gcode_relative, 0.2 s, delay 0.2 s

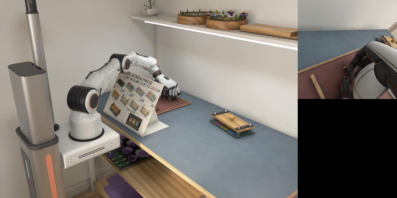R 812 226 5, 1 -4 -100, 48 -87 4, 11, tips 25 44 155, 25 90 156, 9 62 105, -14 57 94, -31 56 85. Base. Camera -478 -1168 799, 57 72 -38, 78 -62 -1

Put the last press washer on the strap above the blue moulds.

G91 G1 X0.1 Y0.1 Z-2.4 A0.0 B0.0 C0.0 S10.6
M100 (thumb) -1.1 -0.1 -0.2
